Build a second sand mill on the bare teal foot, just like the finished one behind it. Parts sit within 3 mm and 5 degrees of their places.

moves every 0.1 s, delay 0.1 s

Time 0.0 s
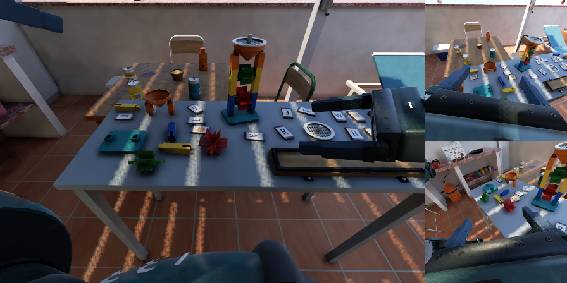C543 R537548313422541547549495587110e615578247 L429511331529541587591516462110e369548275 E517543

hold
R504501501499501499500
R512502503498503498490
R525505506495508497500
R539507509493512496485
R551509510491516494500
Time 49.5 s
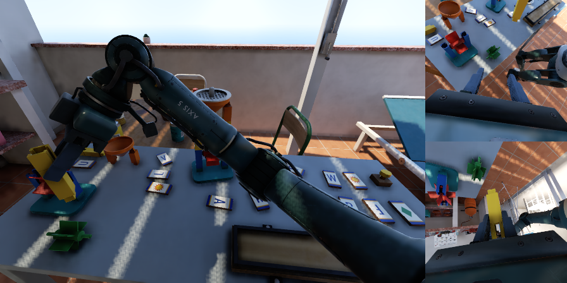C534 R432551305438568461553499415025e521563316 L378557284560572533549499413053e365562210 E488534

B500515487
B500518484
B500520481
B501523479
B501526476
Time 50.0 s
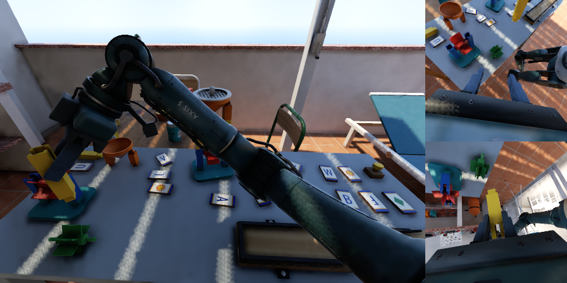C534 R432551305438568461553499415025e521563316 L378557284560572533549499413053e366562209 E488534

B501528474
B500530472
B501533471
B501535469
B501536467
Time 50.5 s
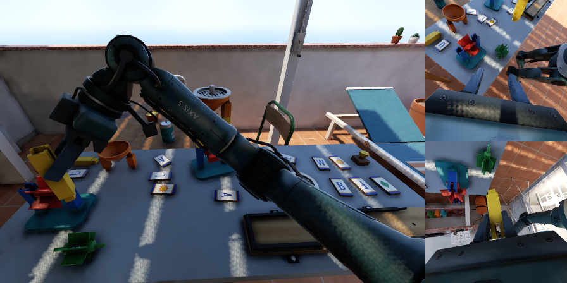C534 R432551305438568461553499415025e521563317 L378557284560573533549500413053e367562209 E488534

B501537465
B501538465
B501540464
B501540464
B501540463
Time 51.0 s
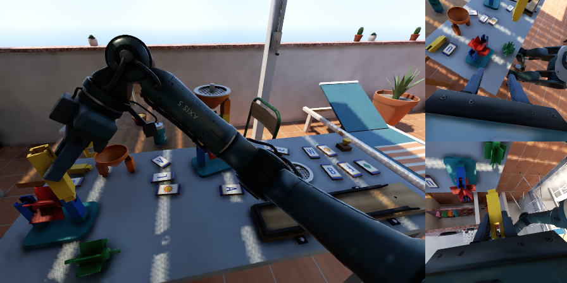C534 R432551305438568461553499415025e522563317 L378557284560572533549499413053e367562209 E488534

B502540463
B502540463
B501540464
B501539465
B501537466
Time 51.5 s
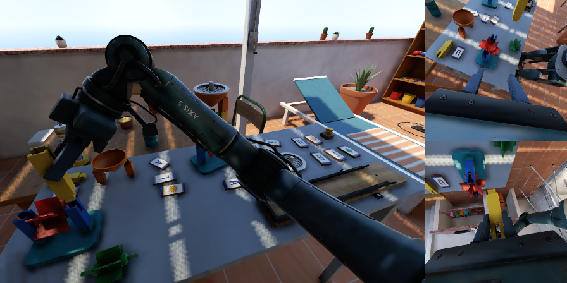C534 R432551305438568461553499415025e522563317 L378557284560572533549499413053e367562209 E488534

B501536467
B501535468
B501533470
B501531472
B500529474
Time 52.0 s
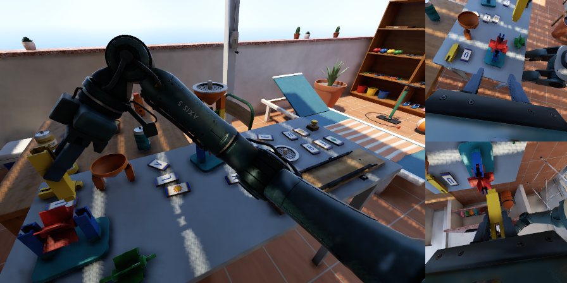C534 R432551305438568461553499415025e522563317 L378557284560572533549499413053e367562209 E488534

B500526476
B500524478
B501521481
B501518483
B500515486
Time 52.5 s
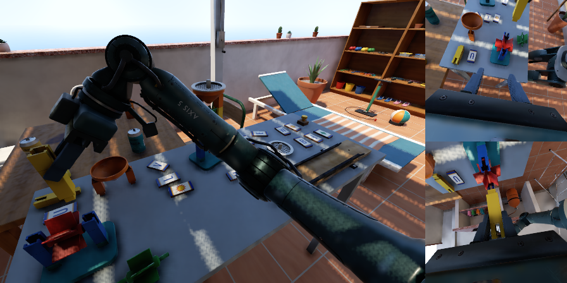C534 R432551305438568461553499415025e521563316 L378557284560572533549499413053e366562209 E488534

B500512489
B500508492
B500505495
hold
hold
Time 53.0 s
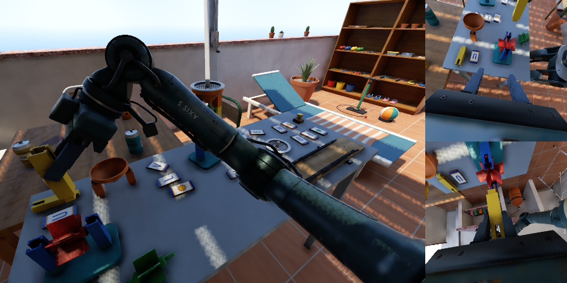C534 R432551305438568461553499415025e521563316 L378557284560572533549499413053e365562210 E488534

hold
hold
E508501
E530503
E563505
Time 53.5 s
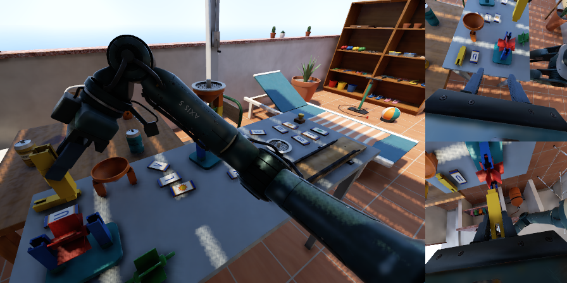C534 R433551306438568462552499414025e522562316 L379557286561572532548499412053e365562212 E488534

E597508
E624510
E638512
E637512
E621511
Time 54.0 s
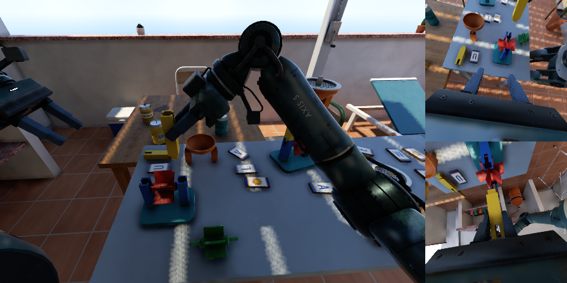C537 R483550328427568501499499400025e563562289 L427556340569572496494499400053e375561284 E520536

E591508
E555505
hold
hold
hold
